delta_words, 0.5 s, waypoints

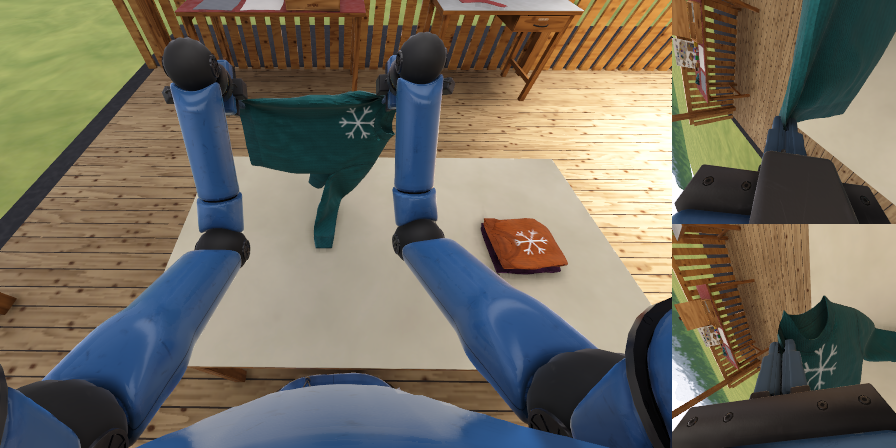R 128 348 629, -4 68 73, 4 73 -68, 6. L -236 349 608, -4 68 73, 4 73 -68, 5. Base. Head -3 54. Camera 761, 0 81 58, 100 0 0

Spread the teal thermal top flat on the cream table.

R left 2 up 55 away 32 tipaway 7 close 2 L left 2 up 54 away 32 tipaway 8 close 5 B500500500
